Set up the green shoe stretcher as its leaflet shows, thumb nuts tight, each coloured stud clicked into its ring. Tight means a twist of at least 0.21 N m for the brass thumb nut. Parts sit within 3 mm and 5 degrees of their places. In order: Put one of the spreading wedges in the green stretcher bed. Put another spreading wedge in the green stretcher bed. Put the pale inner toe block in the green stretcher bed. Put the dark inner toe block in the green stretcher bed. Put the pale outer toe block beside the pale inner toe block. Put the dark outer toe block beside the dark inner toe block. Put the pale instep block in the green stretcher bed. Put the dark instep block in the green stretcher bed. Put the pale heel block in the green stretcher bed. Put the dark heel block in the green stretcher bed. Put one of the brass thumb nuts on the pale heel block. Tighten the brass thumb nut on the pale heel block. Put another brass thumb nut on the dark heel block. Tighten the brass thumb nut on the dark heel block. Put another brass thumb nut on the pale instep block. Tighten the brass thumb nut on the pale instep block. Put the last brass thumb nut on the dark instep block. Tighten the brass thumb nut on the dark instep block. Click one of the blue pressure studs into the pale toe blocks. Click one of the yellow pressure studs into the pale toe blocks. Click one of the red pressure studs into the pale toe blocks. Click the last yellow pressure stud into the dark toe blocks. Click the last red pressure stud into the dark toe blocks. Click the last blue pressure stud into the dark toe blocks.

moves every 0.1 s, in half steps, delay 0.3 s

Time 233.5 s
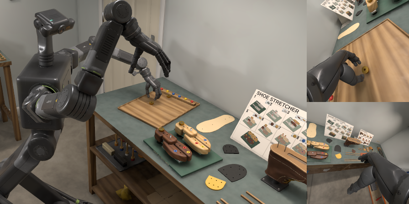C528 R498609512500600500600500505096t515488623i521606624m504606625r487607622l472604602e445622472 L509741717500600500413500549035t515478624i524428626m507428625r490460566l479461560e420662717

L498518499
L498508499
L498502499500500500500
hold
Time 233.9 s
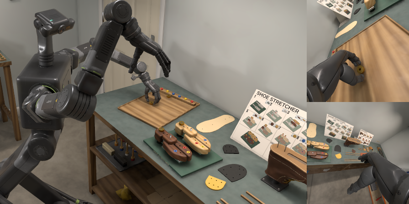C528 R498609512500600500600500505096t515488623i521606624m504606625r487607622l472604602e445622472 L508747716500600500413500549035t515478624i524428626m507428625r490460566l479461560e421665716

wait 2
Lt500496500i500506499m500504500
hold
Lt500496500i500506500m500504500
Lt499496500i500504500m500504500
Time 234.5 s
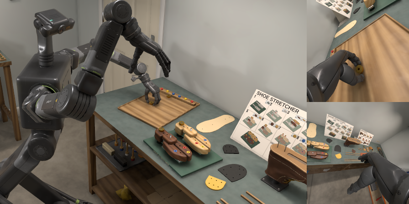C528 R498609512500600500600500505096t515488623i521606624m504606625r487607622l472604602e445622472 L508749716500600500413500549035t515478624i524429626m507428625r490460566l479461560e421665716

Li500504500m500504500
Lt500501500i499500500m500504500
Lm500502500
Lt501492498i499503499m500502499r500500499l500500499
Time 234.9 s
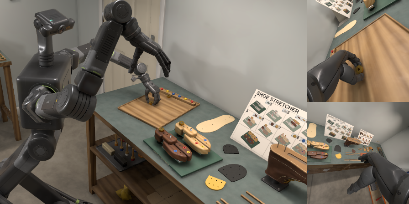C528 R498609512500600500600500505096t515488623i521606624m504606625r487607622l472604602e445622472 L508749716500600500413500549026t515475624i524434625m507433625r490460566l479461560e421665716

Lt501484496i499507498m499504498r500500497l500500497
Lt500487498i500506499m500503499
L498484499t500488497i499507498m500505498r500500497
L498460499t501488497i499508498m500506498r500500497l501499498
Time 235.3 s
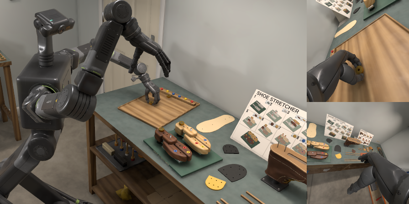C528 R498609512500600500600500505096t515488623i521606624m504606625r487607622l472604602e445622472 L508749716500600500413500549025t515475624i523435625m507435625r490460566l479461560e421665716

L498430499t501486497i499509498m500507498l501499498e482468509
L498406499r500500497l501499498e474460510
L498396499t502483495i499509497m500508497r500500497l500500498e474464510
L498396499t502481494i498510497m499509496l500500498e475470508
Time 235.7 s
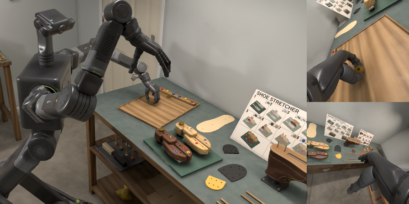C528 R499609512500600500600500505096t515488623i521606624m504606625r487607622l472604602e445622472 L508746716500600500413500549022t515472624i524436625m506435625r490460562l479460556e420664716

L498406499t502480494r500499497l500500498
L500426497l500499498
L498450499t502481494
L498476499r499499499l500499499
